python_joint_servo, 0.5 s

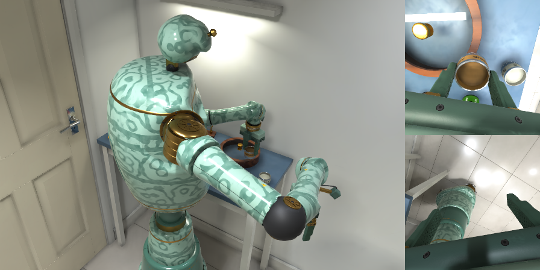R joints 80 59 -97 114 -130 92 -151, 386 -277 224, 0 0 -100, 0 -100 0, 110. L joints 14 21 -14 100 74 -134 100, 400 273 108, 2 0 -100, 55 -84 1, 53. Torso joints 519. Base. Camera -61 -974 1051, 15 82 -55, 99 -17 3
right.servo_j([1.398, 1.036, -1.692, 1.994, -2.264, 1.612, -2.634])
right.gripper.move(0.110)
left.servo_j([0.248, 0.369, -0.250, 1.743, 1.285, -2.330, 1.746])
left.gripper.move(0.053)
torso.move(0.519)
base.move(0.000, 0.000, 0.000)

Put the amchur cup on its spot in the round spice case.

right.servo_j([1.400, 1.036, -1.692, 1.996, -2.265, 1.614, -2.633])
left.servo_j([-0.171, 0.473, -0.028, 2.118, 1.344, -2.343, 2.098])
left.gripper.move(0.043)
